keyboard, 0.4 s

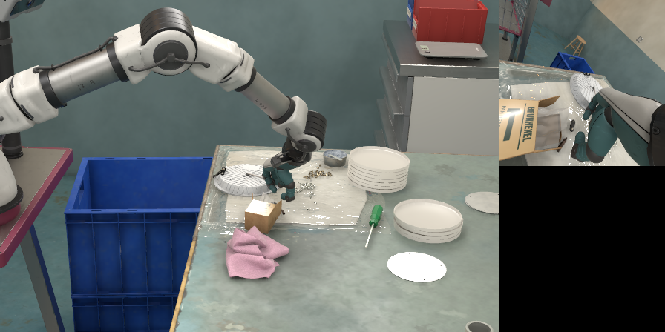R 87 846 1753, 11 99 8, -53 -1 85, 15, tips 17 26 106, 17 68 108, 6 43 74, -10 40 66. Camera 869, 1 40 92, 100 -2 0

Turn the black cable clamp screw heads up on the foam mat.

> a5 f20 w4 i1 q6 l2
